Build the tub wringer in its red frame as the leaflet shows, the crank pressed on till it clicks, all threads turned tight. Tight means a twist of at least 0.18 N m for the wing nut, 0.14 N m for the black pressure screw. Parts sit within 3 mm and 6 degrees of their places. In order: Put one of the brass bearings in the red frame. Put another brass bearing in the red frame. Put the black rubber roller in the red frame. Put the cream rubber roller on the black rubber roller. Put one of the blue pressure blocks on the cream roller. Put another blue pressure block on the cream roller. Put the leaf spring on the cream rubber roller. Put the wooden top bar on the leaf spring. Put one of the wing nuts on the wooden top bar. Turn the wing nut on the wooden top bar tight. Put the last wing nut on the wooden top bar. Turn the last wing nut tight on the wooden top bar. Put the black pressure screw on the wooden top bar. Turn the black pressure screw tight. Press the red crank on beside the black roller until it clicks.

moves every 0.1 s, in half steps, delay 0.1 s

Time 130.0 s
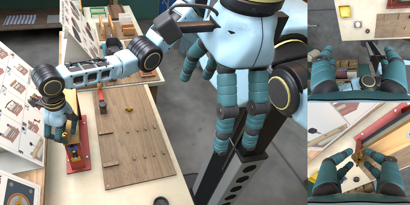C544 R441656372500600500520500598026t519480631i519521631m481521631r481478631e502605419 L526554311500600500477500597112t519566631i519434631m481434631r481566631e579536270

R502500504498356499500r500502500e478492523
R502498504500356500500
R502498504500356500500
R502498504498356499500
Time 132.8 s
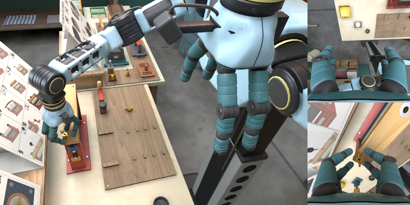C544 R441656372500600500564500577025t519479631i519521631m481521631r481479630e487592433 L526554311500600500477500597112t519566631i519434631m481434631r481566631e579537270

hold
hold
Rt500504500i500494499m500495500r500504500
hold
R502498501499502502500i500494500r500504501
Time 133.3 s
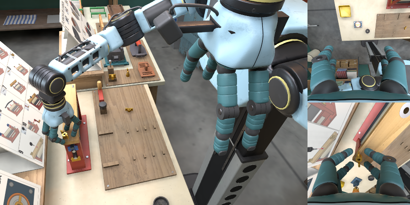C544 R441656372500600500563500577020t519482631i519518631m481518631r481482631e487592434 L526554311500600500477500597112t519566631i519434631m481434631r481566631e579536270

R502498501499504502500t500504500i500495500m500495500r500504500
R503498502500508500500t500504500i500496500m500495500r500504500
R503498502500514500500i500495500m500495500r500505500
R503498502500532500500t500504500i500495500m500495500
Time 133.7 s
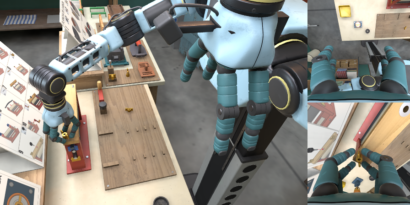C544 R441656372500600500567500574010t519486631i519512631m481513631r481486631e487593434 L526554311500600500477500597112t519566631i519434631m481434631r481566631e579536270

R502498504500554500500t500504500i500495500m500495500r500504500
R502498504500588500500i500495500m500499500r500504500
R500500503500616500500t500499500i500495500m500500499r500505500
R502500501500634500500i500496500e505506494
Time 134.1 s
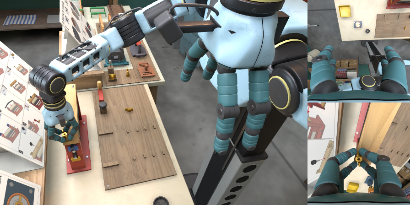C544 R441656372500600500593500536003t519488631i519507631m481512632r481490631e487594433 L526554311500600500477500597112t519566631i519434631m481434631r481566631e579537270

R502500501500642500500i500499500r500505500
R502500501500644500500t500501500i500499499m500497499r500501500
R500500503500644500500t500506498i500493497m500490497r500506497
R502498504500644500500t500511496i500486493m500483494r500512494
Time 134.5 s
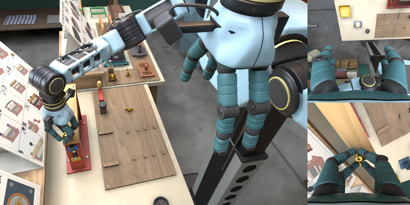C544 R441656372500600500588500453002t519487631i519505631m481513631r481494631e489596432 L526554311500600500477500597112t519566631i519434631m481434631r481566631e579537270

R502500504500644500500t500512495i500483491m500481492r500515492
R502498504500646500500r500513493
R502498504500646500500
R503498502502644501500
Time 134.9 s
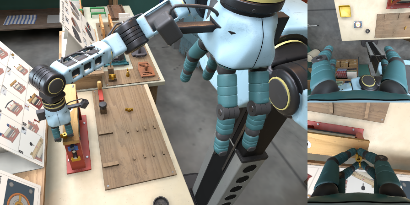C544 R441656372501600500520500402000t519488631i519504630m481511631r481496630e491598431 L526554311500600500477500597112t519566631i519434631m481434631r481566631e579537270

R503498502502644501500
R503498502500644500500
R503498502499644502500
R503498502499644502500
